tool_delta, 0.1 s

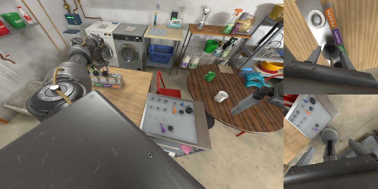R 303 232 81, 0 100 0, 75 0 -67, 110. L -350 587 701, 0 100 0, -68 0 -73, 61. Base. Head 42 53. Camera 1590, 0 80 60, 100 0 0

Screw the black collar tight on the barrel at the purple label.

R500500500 L500501500500500466486 B500500500
